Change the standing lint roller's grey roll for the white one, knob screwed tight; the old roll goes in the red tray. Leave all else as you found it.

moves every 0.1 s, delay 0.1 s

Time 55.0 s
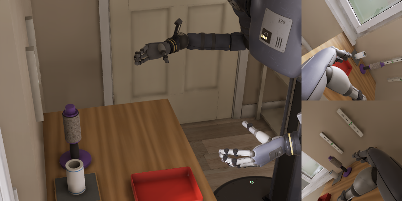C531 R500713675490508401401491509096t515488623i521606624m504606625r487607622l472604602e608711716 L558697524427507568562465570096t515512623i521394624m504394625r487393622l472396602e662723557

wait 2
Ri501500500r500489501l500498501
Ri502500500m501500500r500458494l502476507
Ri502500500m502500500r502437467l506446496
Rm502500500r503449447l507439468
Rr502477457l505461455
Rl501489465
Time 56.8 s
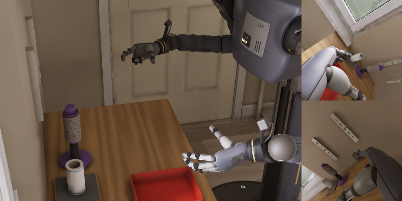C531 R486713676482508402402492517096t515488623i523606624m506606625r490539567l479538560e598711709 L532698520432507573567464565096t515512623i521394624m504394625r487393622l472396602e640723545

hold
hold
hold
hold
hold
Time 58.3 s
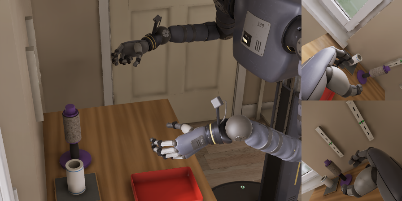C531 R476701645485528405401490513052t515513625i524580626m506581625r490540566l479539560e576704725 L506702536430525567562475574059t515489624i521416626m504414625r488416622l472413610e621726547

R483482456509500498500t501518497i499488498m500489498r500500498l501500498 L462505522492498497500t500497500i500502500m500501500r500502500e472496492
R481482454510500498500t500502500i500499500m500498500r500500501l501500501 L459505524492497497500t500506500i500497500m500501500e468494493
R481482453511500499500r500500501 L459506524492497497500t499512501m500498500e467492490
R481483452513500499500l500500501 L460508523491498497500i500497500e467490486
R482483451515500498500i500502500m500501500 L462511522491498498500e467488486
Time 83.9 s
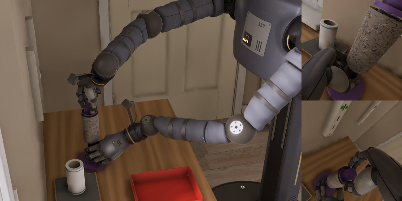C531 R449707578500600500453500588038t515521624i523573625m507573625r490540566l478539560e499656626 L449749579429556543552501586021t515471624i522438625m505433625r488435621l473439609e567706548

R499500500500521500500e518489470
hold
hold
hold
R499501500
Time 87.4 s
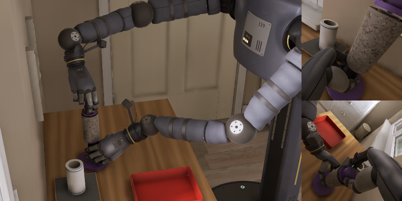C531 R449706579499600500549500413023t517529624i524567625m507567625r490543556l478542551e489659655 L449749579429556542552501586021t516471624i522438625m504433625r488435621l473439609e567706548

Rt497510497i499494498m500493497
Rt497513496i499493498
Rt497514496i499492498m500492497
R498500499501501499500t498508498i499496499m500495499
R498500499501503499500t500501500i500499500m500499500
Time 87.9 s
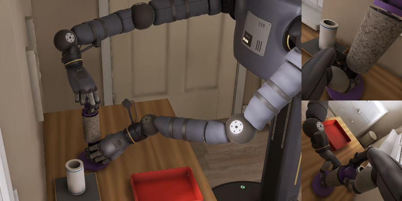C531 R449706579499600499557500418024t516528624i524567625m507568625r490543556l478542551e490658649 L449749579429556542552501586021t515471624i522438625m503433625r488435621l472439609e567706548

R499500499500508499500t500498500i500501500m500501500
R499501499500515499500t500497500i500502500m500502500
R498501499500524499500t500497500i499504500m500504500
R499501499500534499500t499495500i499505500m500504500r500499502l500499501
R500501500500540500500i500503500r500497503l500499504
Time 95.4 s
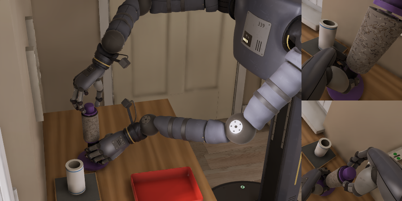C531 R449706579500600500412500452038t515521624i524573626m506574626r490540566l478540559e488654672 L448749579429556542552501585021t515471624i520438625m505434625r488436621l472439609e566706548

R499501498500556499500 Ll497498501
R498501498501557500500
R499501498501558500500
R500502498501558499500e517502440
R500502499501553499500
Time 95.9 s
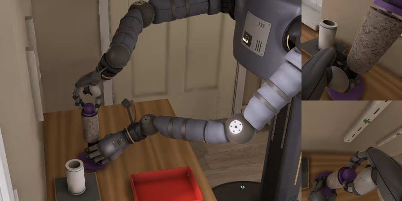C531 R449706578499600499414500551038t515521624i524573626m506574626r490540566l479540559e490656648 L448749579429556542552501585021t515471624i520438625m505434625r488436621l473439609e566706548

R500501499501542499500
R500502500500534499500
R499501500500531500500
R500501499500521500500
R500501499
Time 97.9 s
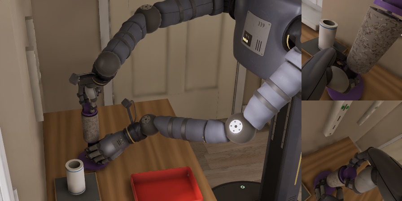C531 R450706578500600500429500570023t515529623i524566625m506567625r490540562l479540556e493653637 L448749579429556543552501585021t515472624i520438625m505434625r488436621l473439609e566706548

R500500499500448500500t501514496i499491498m500492497r500500497l500500498
R500500499500446500500t502518495i499490498m499491497l500500498
R499500499500446500500r500501497l500500498
R499500499500446500500t501513497i499493498m500494498l500501498 Li500520492m499514494
R499500499500446499500t501512497i499494498r500501498
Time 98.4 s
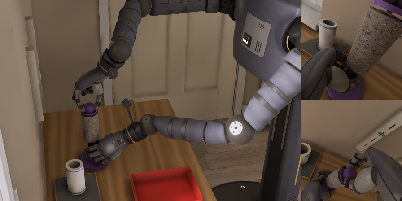C531 R450706579500600500402500479023t515527624i524565625m506567625r490541558l479541552e487651664 L448749579429556542552501586021t515471624i521438625m505434625r488436621l473439609e566707547

R499500499500449500500l500501499e500499534
R499500499499454500500t501510498i499495499m500496499r499501499l500501499
R499500499499457500500
R499500499500459500500t501509498i499495499
R499500499500460501500r500501499
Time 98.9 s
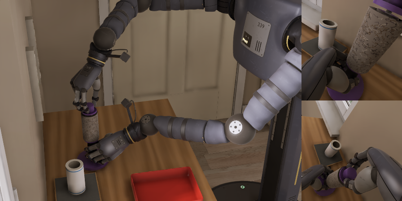C531 R450706579500600500445500417024t515527624i524566625m506567625r490542557l478542551e488652675 L448749579429556542552501585021t516471624i522438625m503433625r488436621l473439609e566707548

R499501498500460501500t500508498i499496499m500497499
R499501499500459500500t500509498
R499501499500458500500t500511497i499495498m500496498
R498501498500459500500t500513497i499494498m500495498
R498502498501460500500t500513496
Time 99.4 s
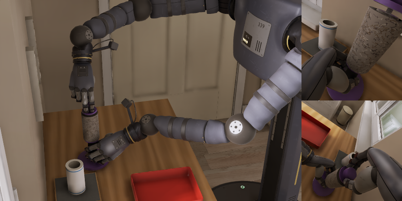C531 R449706579500600500523500403024t515527624i524565625m506566625r490543556l478542551e488658664 L449749579429556542552501585020t515471624i522438625m503433625r488436621l473439609e566707548

R498501498501462500500t501517495i499492498m500494497
R499500498500475500500t501518495m500493497
R499498498500490500500t501519494i499490497m500492497
R499496500t501520494
R499494500t501521494i498489498m500490497
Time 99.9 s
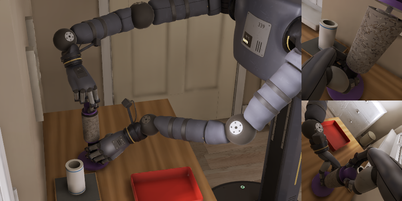C531 R449705579500600499556499417023t515527624i524565625m506566625r490543556l478542551e490657649 L449749579429556543552501585020t516471624i522438625m503433625r488436621l473439609e566707548

R499493499
R500493498 L501507496
R500496499t501513497i499493498m499494498
Rt501507499i499496499m499496499
Rt501505499i499497499m500498499
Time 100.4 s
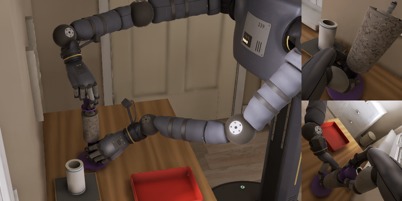C531 R449702579500600499556499417023t514527624i524565626m506567625r490543556l478542551e490655649 L448749579429556542552501585020t516471624i522438625m503433625r488436621l473439609e566707548

Rt501504499i499498499r500500501l500499501
Rt501503499i500499499m500499499r500500502l501499502
Rt501504499i500498499r500499503
R499495499t501508498i500496499m500497499 L501506497t499477492i499511496m501508497r500503500l498499500
R499482500501501500500t501512497i499494498m500494498r499500500 L501505497t500498500i500501500m500501500r500501500l499500500
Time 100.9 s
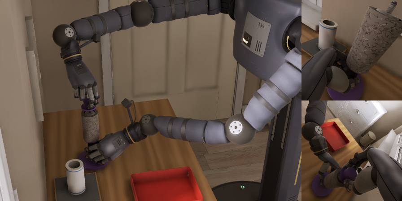C531 R449702579500600499556500417025t515526624i524566625m506567625r490542558l479541553e490655649 L448749579429556542552501585020t516471624i522438625m503433625r488436621l473439609e566707548

R499475506501508498500t502515496i499492498m500493498r500501498l500500499 L501503497t500501500i500499500m500499500r500499500l500499500
R500478518501521493500t502515496m500493498e493495541 L501501497t500502500i500497500m499497500r500497500l500497500
R500485528500531490500t502515496r500501498l500501498e494500559 L500499499t499502499i500496500m500496500r500496500
R500490532500535489500t502516496i498492498m500493498e498501562 L500497500t499506499i500492500m500493500r500493500l499489500
R501493533501537488500t502517495m500492497 L500495500t498515499i499485500m500486500r500485500l499483501
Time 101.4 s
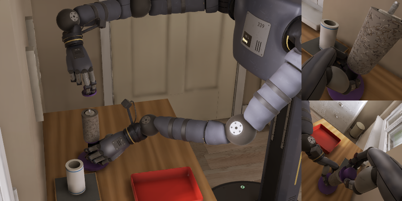C531 R449692587510600499526497403023t515527624i525565625m506567625r490543557l478542551e487652664 L449749579429556542552500586029t516476624i523434625m503429625r488432622l473436609e567706547

R501494531501537488500t502518495i498491498m499491497 L501495499t499519500i499480500m500482500r500485500l499476500
R501494531499537488500 L500495499t500513501i499485500m500488500r500486500
R501495533496536487500t502517495 L500496500m501495500
R502496534493535486500t502515496i499492497m500493497 L500493501
R502497533489534486500t502512497i499493498m501494498e523499552 L501488501
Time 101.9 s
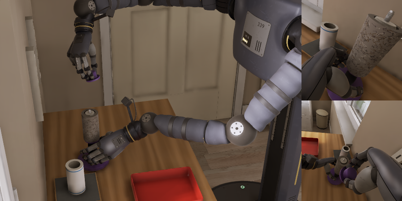C531 R450688606528594480453495412023t515528624i524565625m505566625r490543556l478542551e494653700 L449746578429556542551500586066t515494625i521413625m504412625r488413622l472411609e567706546

R502499532487534487500t501508499i499495499m501496499 L501479500499500499500
R503500532486534487500t501508498 L502469499498500497500e495490486
R504500532485533487500 L502462499498500497500e493488483
R503500532485533487500t501508498i499496499m500497499 L502460500498500497500e493487485
R503500528486530489500t501507499 L502462500498501497500e493487489
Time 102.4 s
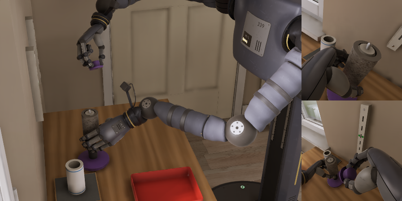C531 R452687620525579443412494453024t515527624i524565626m506567625r490543556l478542551e507652721 L450732578431560541551501586066t515494625i521413625m504412625r488413622l472411609e565703540

R503500522489524491500i500497499 L502467500499501497500e493488491
R503500514492515493500 L501478499499500498500
R501500505496507497500l500499501 L500490499
Rt501506498m500498499r500500501
hold
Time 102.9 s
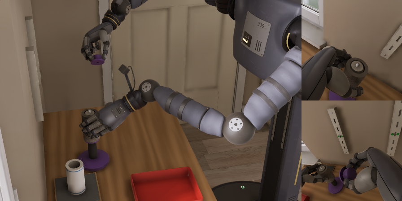C531 R452687628512567426402499483024t515526624i524565625m506567625r490543556l478542551e518650732 L450720578433563540552501586066t515494625i521413625m504412625r488413622l472411609e563698537

R500500500t501505499l501500501
Rt501508499i499496499m500496499
Rt501512497i499494498m500494498l501500500
R500499501t502513497r500500499l500500499
R501499501i499494498
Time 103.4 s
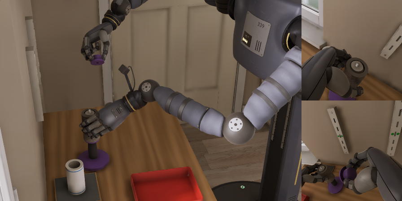C531 R452687628513567427402500482024t515527624i524565625m506567625r490543557l478541552e518650732 L450720578433563540552501586066t515494625i521413625m504412625r488413622l472411609e563698537

R501499501t501511498
Rt501510498i499494499m499495499
R500500500
Rt501509498i499495499m500496499 Lt500497500i500504500m500503500r500503500l501504500
Rt501508498i499496499m500497499 Lt500488500i500511500m500512500r500511500l501511500
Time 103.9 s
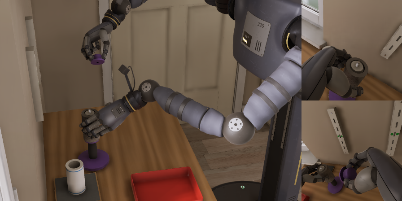C531 R452687628513567427402499483024t515527624i524565625m506566625r490543556l478541551e519650732 L450720578433563540552501586066t515494625i521413625m504412625r488413622l472411609e563698537

Rt501506499 Ll500510500
Rt501505499i499497499m500498499r500500501l501500501 Lt500497500i500502500m500501500r500506500l500504500
Rt501504499r500499502l501500502 Lt500495500i499502500m500499500r500503500l500502500
Rl501499502 Lt500490498i499505499m500501499l500501500
Rt500506499r500499502 L500498500t500490499
Rt500509498i499496499m500497499 L500487500t501489498i500508499m500505499r500503500l500503500
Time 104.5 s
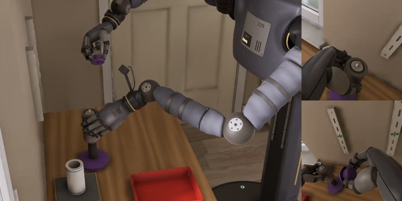C531 R452687628513567427402499482025t515526624i524565625m506566625r490542558l479541553e518650732 L450720578433563540552501586049t515485625i521421625m504420625r488424622l473422609e563698537

Rt501511498i499495499m500496499r500501499l500501499 L500474500
Rt501510498r500501498 L500463499i500509500l500503500e492486494
Rr500501498l500501498 L500458500m500504500e490483493
Rt501508498r500501498 L500456500e489482494
Rt501507499i500496499m500497499 L501458500e490483495
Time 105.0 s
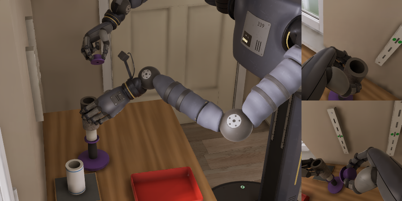C531 R452687628513567427402499482024t515527624i524565626m506567625r490543557l478541552e519650732 L450703578433563540552501586048t515485624i521422626m504421625r488426622l473425609e558691534

Rt501506499r499500500 L505458497e493484493
Rl500500501 L512461492e498487488
Rt501505499i499497500r500499502 L525474482e511496478
Rt501504499m500498500l501499502 L537491474e525506469
Ri499497499r500499502l501499502 L544503469e534512466
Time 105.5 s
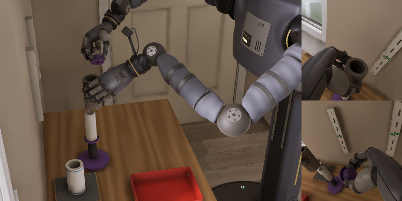C531 R452687628513567427402500482025t515526625i524565626m506567625r490542558l478541552e518650732 L458685573433563540552501586048t515485624i521422626m504421625r488426622l473425609e561687525

Rr500499502 L545509469e539513466
Rt500504499i500498499m500499499l500500502 L543514470e543512469
R500500501500501500500t500505499m500498499r500500502 L542519471e547511471
Rr500500501 L540526473501500499500e550511475
Rt501508498i499496499m500497499l501500500 L538531474e551509478
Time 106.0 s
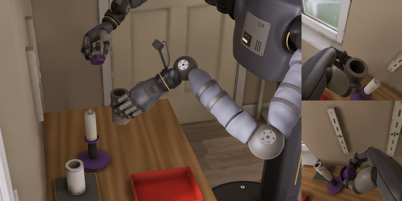C531 R452687628512567427401499483025t515526624i524565625m506567625r490541560l478541555e519650732 L479691558433563540552501586048t515485624i521422626m504421625r488426622l473425609e580692511

Rr500500498l501500498 L536532475e552506481
Rm500496499 L536533475e553503483
Rt501508499i499495499r500501497l500500498 L536533476e553498485
Rt501509499m500495499l500501498 L535534476
Rt501509498r500501498 L532536477
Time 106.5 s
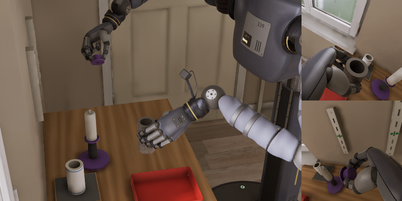C531 R452687628512567427401500483024t515527624i524565626m506567625r490542558l479541553e519650732 L500710543434563540551500586048t515485624i521422626m504421625r488426622l473425609e613694500

Rt501508498i499496499m500497499 L529538480
Rt500505499i499497499m500498499 L518535488
Rt500504499r500500501l500499501 L507530496e511504504
Rr500499502l500499502 L501518500
R500500500i500498499 L500507500
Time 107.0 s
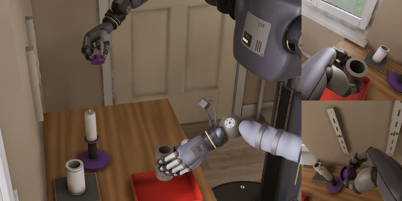C531 R453687628512567427401499483025t515526624i524565625m506567625r490542557l478541552e519650732 L510726536433563540552500586048t515485624i521422626m504421625r488426622l473425609e626694500

Rt501506499r500499502
Rt501507498i500497499m500497499r500500501
Rt501509498i499496499m500496499r500501499l501500499
Rt501510498i499495499l501501498
Rt501511498i499494499m500495498r500501498 L499506500
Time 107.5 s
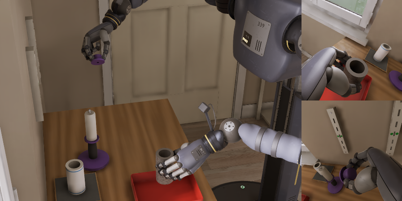C531 R453687628512567427401500483024t515527624i524565625m506567625r490542559l479541553e519649732 L510728536434563540552500586048t515485624i521422626m504421625r488426622l473425609e626694500

Rr499501498 L499518500
Rt501510498 L500528500
Rt501508498i499496499m500496499l500500499 L500531500
Rt501507498m500497499 L500526500
Rt500505499i500497500m500498500l500500501 L500518500
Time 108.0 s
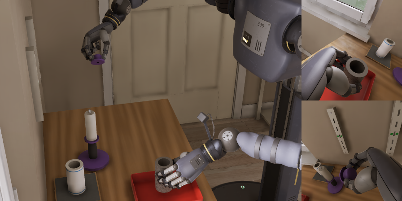C531 R453687628512567427401500483024t515527624i524565625m506566625r490543557l479541552e519649732 L510738536434563540552500586048t515485624i521422626m504421625r488426622l473425609e626699504

Rr500499501 L501511500e499502501
Ri500497499m500497499l500499502 Le499500499
Rt501505499m500497499r500499502
Rt501504499i499498499m500498499 L500501500
Rr500500502l501500501
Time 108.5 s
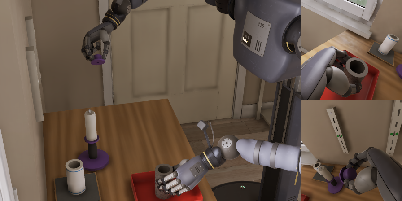C531 R453687628512567427401500483024t515526624i524565625m506567625r490542558l478541553e519650732 L510744536434563540552500586048t515485624i521423626m504421625r488426622l473425609e627701505

Rt501506499m500498499l501500501 Lt500494500i500504500m500502500
Rt501508498i499497499m500497499 L500500500t500499500i500501500m500501500
Rt501509498i499496499m500496499r500500498l500500499 Lt500501500i500499500m500499500r500498500l500498500
Rr500501497l500501498 Lt500502500i500497500m500497500r500497500l500497500
Rt501509498i500495499m500495498 Lt500503500i500496500m500495500r500495500l500495500
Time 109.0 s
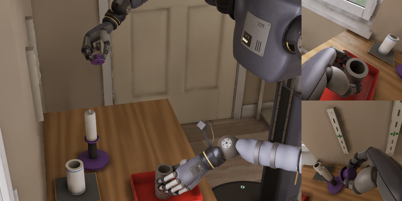C531 R453687628512567427401500483024t515527624i524565625m506567625r490542559l478541553e519650732 L510744536434563540551500586051t515487624i521422626m504421626r488425622l473425609e627701505

Rr500501498l500501498 Lt500507500i500492500m500493500r500490500l500490500
Lt500509500i500489500m500491500r500486500l500486499
Rm500496499 Li500492499
hold
Ll500498500
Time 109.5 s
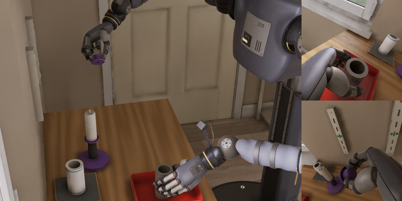C531 R453687628512567427401500483024t515527624i525565625m506567625r490543556l478542551e519650732 L510744536434563540551500586071t515496624i521410626m504410626r488410622l473409608e626701505

hold
Rt501508499i499496499 L500499500
hold
Rt501507499
Rt501506499i499497499m500497499l501500501 L502495498
Rt501504499i499498499m500498499r500499501l501499501 L507485495
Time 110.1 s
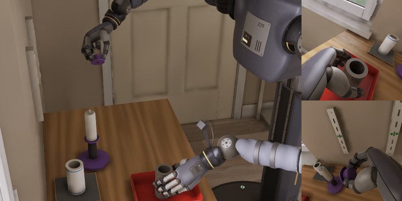C531 R453687628512567427401500483024t515527625i524565625m506567625r490543556l478542551e519650732 L510744536434563540552500586072t515497624i521410625m504410626r488410622l473409609e626701505

Rr500499502l501499502 L513473492
Rt500504499r500499503l501499502 L517463490
Rt500506499i500497500 L512459489e509470480
Rt500509498i500496499m500496499 L496459489500501500500
Rr500501498l500501499 L477469491
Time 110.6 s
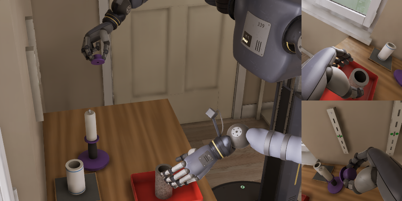C531 R453687628512567427401499483025t515526624i524565625m506567625r490542559l479540553e519650732 L516729532433563540551500586072t515497624i521410625m504410626r488410622l473409609e632690498

Ri499496499 L461483495
Rt501507498l500501498 L452494499
Rl500500499 L448497500e454511508
Rt501506499m500497499 L448497500500501501500e453507509
Rt501508499m500496499 L449498499e455505511
